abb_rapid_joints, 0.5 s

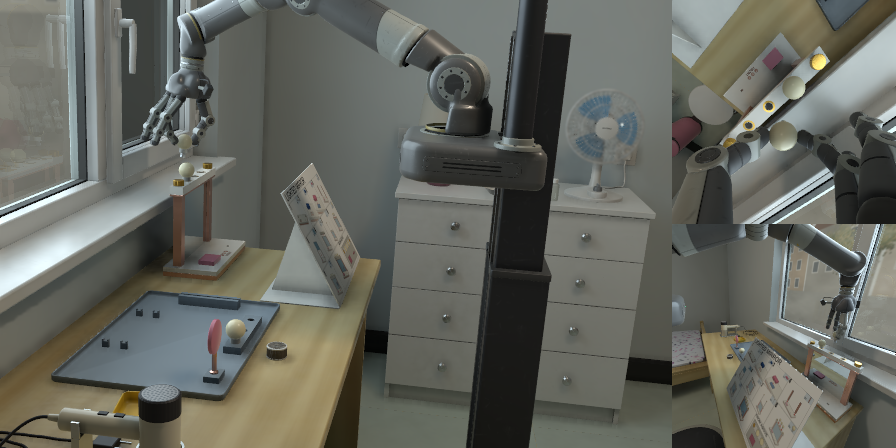R joints 10 57 -27 58 7 77 -102, 748 -272 338, 10 1 -100, 71 70 8, 34, tips 0 -31 176, 30 94 177, 0 27 178, -30 94 176. Torso joints 903. Base. Camera 86 1724 653, 12 -96 -25, -99 -14 5
MoveAbsJ [9.8,57.3,-27.0,58.2,6.6,76.9,-101.8], vmax, fine, tool0;
g_MoveTo 34.4;
Set_thumb [0.0,-31.0,175.7];
Set_index [30.3,94.4,176.7];
Set_middle [0.0,26.7,177.9];
Set_ring [-30.3,94.5,176.4];
Set_torso [903.4];
Set_base [0.0,0.0,0.0];

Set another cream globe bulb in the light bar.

MoveAbsJ [17.2,65.0,-26.0,46.5,0.2,85.9,-120.8], vmax, fine, tool0;
g_MoveTo 19.5;
Set_thumb [0.0,-22.7,173.8];
Set_middle [0.0,16.1,175.1];
Set_ring [-30.3,94.4,176.5];
Set_torso [902.6];
Set_base [-0.1,0.0,0.0];
